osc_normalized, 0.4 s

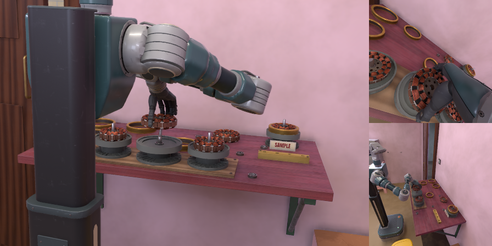R 476 -18 148, 0 1 -100, 100 -4 0, 96, tips 15 -21 119, 21 113 120, 4 113 122, -13 110 120, -28 107 101. Base. Camera -814 -447 478, 94 24 -24, 26 -96 4

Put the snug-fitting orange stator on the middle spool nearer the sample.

[0.052, -0.030, -0.073, 0.000, 0.000, 0.000, -1.00, 0.000, 0.000, 0.000, 0.000, 0.000, 0.000, 0.000, 0.000, 0.000, 0.000, 0.000, 0.000, 0.000, 0.000, 0.000, 0.000, 0.000, 0.000]
